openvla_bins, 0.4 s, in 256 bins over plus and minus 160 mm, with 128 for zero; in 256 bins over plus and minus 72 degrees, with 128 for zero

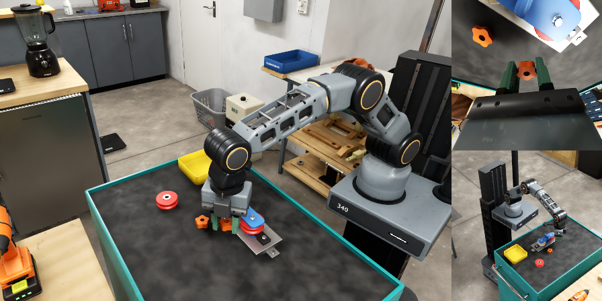R 2 158 721, -1 85 53, 97 14 -21, 32. Base. Camera 598, 0 -84 -54

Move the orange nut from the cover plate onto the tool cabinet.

121 151 137 128 187 165 0 128 128 128
